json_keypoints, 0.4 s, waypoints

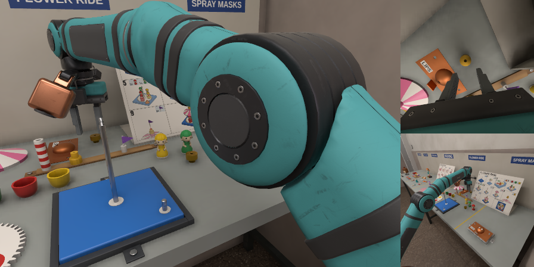R 1035 290 48, 0 0 -100, -28 -96 0, 42. Camera 347 283 263, 85 -39 -36, -43 -90 -3
{"arm": {"points": [1035.8, 289.9, 168.3, 1044.2, 320.0, 48.3, 1026.8, 260.4, 48.2]}}

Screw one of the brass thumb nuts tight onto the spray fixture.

{"arm": {"points": [1037.5, 286.8, 165.7, 1046.2, 316.9, 45.8, 1028.7, 257.3, 45.6]}}
